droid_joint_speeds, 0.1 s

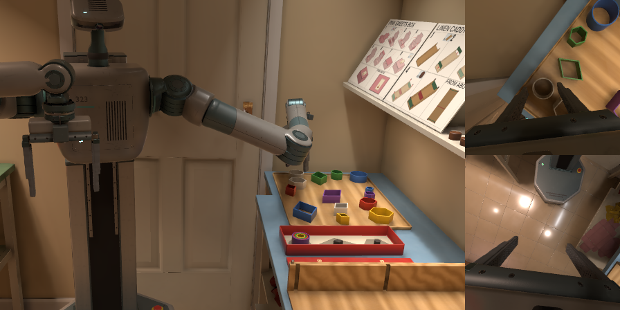R joints 105 33 -88 115 -74 94 -97, 510 -114 274, 0 0 -100, 0 100 0, 128. L joints 49 55 115 102 116 96 -38, -89 794 63, -9 15 -98, 86 50 0, 78. Torso joints 669. Base. Camera 1619 -95 694, -90 32 -30, 32 95 4

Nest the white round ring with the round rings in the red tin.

[0.00, 0.00, 0.00, 0.00, 0.00, 0.00, 0.00, 0.00, 0.00, -0.01, 0.03, -0.01, 0.01, -0.03, 0.00, 0.39, 0.000, 0.000, 0.000, 0.00]
